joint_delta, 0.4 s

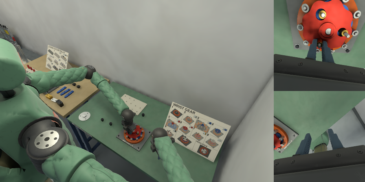R joints 83 76 -112 128 -110 69 -104, 529 -398 182, 0 0 -100, -33 -94 0, 48. L joints 68 20 -104 109 -118 77 -80, 551 -96 74, 0 0 -100, 9 -100 0, 15. Torso joints 923. Base. Camera 122 -678 1159, 50 55 -67, 73 -69 -3

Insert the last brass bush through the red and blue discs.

L496500498496496496499485 B500500500
